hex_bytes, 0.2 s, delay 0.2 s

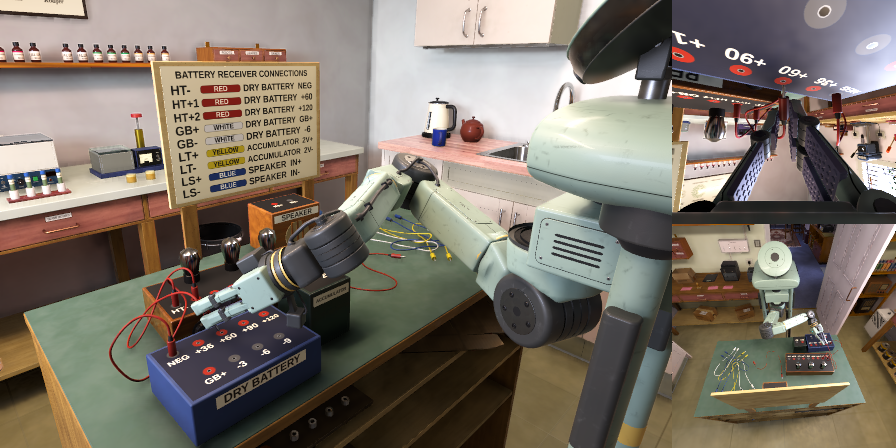R -195 367 605, -80 55 23, -27 0 -96, 11. Base. Camera 482, 0 35 94, 100 -1 0

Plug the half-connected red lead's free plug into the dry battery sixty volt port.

8257FE7F4800800800EE8800800800
